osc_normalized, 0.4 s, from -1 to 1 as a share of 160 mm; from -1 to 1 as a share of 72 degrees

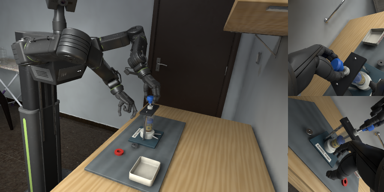R 460 -25 110, 2 -14 -99, 99 13 0, 47, tips 13 10 104, 20 69 105, 5 69 105, -9 34 55, -18 33 49. L 571 -5 205, 12 -4 -99, -93 34 -13, 24, tips 13 -18 105, 20 -57 106, 6 -52 106, -8 -34 55, -18 -33 50. Base. Camera 803 -818 503, -30 90 -32, 93 34 10

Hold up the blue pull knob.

[0.000, 0.000, 0.000, 0.000, 0.000, 0.000, -0.16, 0.000, 0.000, 0.000, 0.000, 0.000, 0.000, 0.000, 0.000, 0.000, 0.000, 0.000, 0.000, 0.000, 0.000, 0.000, -0.001, 0.003, 0.466, 0.000, 0.000, 0.000, 0.89, 0.006, -0.071, -0.015, -0.005, 0.040, -0.009, -0.004, 0.022, -0.010, 0.000, -0.001, -0.026, 0.005, 0.003, -0.012, 0.000, 0.000, 0.000]
